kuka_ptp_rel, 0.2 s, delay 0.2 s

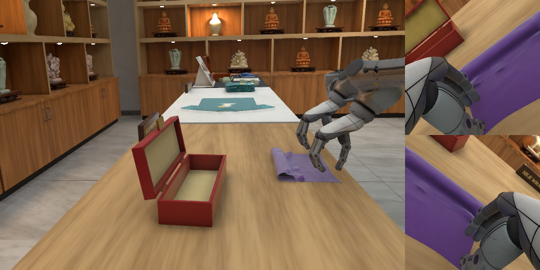R joints 71 42 -70 125 43 -96 94, 602 -48 841, 0 0 -100, 100 -3 0, 30, tips 15 28 134, 25 73 135, 7 73 135, -11 74 131. L joints 87 62 -80 111 -118 68 -106, 607 153 841, 0 0 -100, -100 3 0, 29, tips 15 -28 134, 24 -73 136, 7 -73 135, -11 -74 131. Torso joints 558. Base. Camera 868 1069 1165, 9 -96 -25, -100 -8 -3

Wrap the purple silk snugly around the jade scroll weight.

R: PTP_REL {A1 -0.85, A2 -0.33, A3 -0.69, A4 -0.36, A5 -1.26, A6 0.48, A7 0.12}
R: GRIP(29.6)
L: PTP_REL {A1 -0.94, A2 -0.40, A3 -0.35, A4 -0.09, A5 -1.25, A6 -0.48, A7 0.56}
L: GRIP(29.1)
